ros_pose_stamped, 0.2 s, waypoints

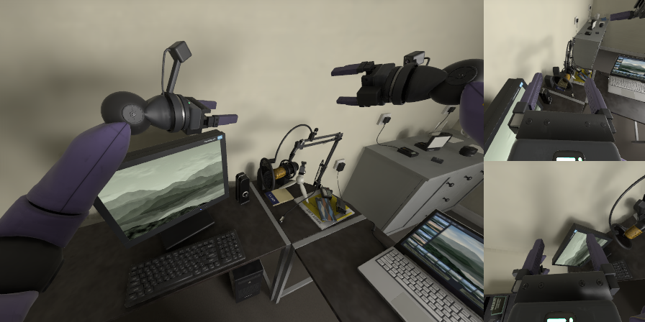R 432 -386 651, 94 29 -17, 2 -55 -83, 68. L 473 -104 608, 42 -89 -20, -90 -39 -16, 68. Camera 110 -32 725, 78 -26 -57, -32 -95 0
right_pose: {position: {x: 0.4323, y: -0.3861, z: 0.6507}, orientation: {x: -0.717, y: 0.266, z: -0.512, w: 0.391}}
right_gripper: {position: 0.0680}
left_pose: {position: {x: 0.4725, y: -0.1037, z: 0.6085}, orientation: {x: 0.617, y: -0.466, z: 0.562, w: 0.293}}
left_gripper: {position: 0.0680}

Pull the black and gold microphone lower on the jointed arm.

right_pose: {position: {x: 0.4537, y: -0.3838, z: 0.6549}, orientation: {x: -0.684, y: 0.308, z: -0.506, w: 0.427}}
left_pose: {position: {x: 0.4818, y: -0.1162, z: 0.6148}, orientation: {x: 0.620, y: -0.439, z: 0.576, w: 0.302}}
